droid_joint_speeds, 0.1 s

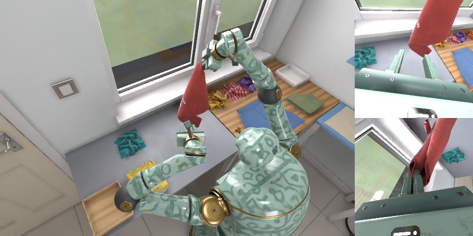R joints 160 -3 -87 32 -126 129 -65, 607 -37 520, 56 7 -82, -71 55 -44, 3. L joints 125 55 -51 143 114 -102 95, 454 131 344, 77 -44 -47, -49 -87 0, 46. Torso joints 138. Base. Camera 89 470 1049, 49 -37 -79, -55 -83 5

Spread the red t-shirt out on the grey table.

[-0.03, -0.06, 0.02, -0.12, -0.05, 0.03, 0.61, 1.00, 0.00, 0.00, 0.00, 0.00, 0.00, 0.00, 0.00, 0.58, 0.000, 0.000, 0.000, 0.00]
